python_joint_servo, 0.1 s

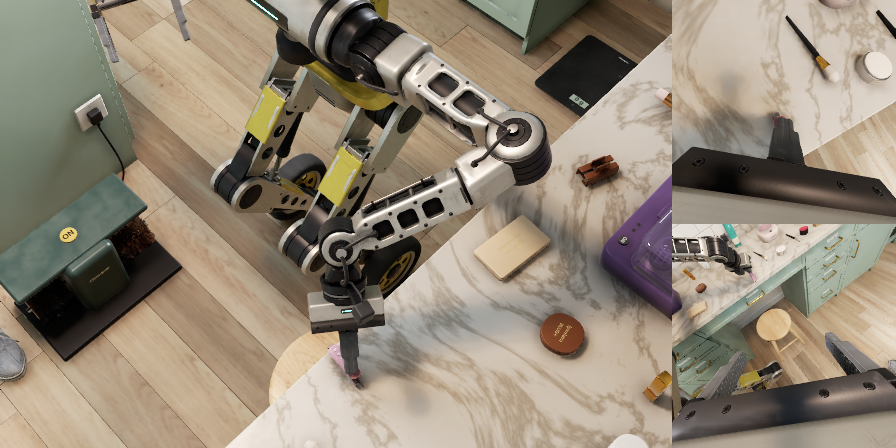R joints 74 42 -29 138 -81 88 31, 306 -62 252, 28 69 -67, 90 -44 -7, 110. L joints -9 102 -5 118 56 -69 -87, 408 502 41, 36 47 -80, 79 -61 0, 0. Torso joints 287. Camera 753 839 1266, -36 -37 -86, -71 70 -1
right.servo_j([1.292, 0.736, -0.512, 2.402, -1.419, 1.540, 0.536])
right.gripper.move(0.110)
left.servo_j([-0.164, 1.787, -0.085, 2.055, 0.972, -1.210, -1.515])
left.gripper.move(0.000)
torso.move(0.287)

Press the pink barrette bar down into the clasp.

left.servo_j([-0.212, 1.766, -0.068, 2.039, 0.936, -1.193, -1.506])
